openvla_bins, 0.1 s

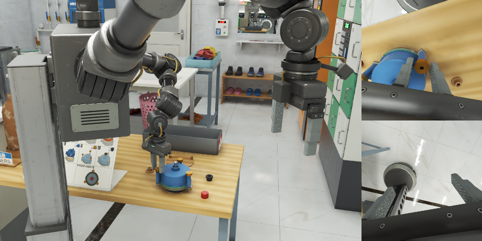R 221 33 699, -1 94 33, 26 32 -91, 110. L -94 198 1456, -1 94 33, -74 -23 64, 33. Base. Camera 765, 1 -94 -33

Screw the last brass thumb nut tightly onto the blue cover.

128 128 128 128 128 128 255 128 128 128 128 86 114 77 128 128 128
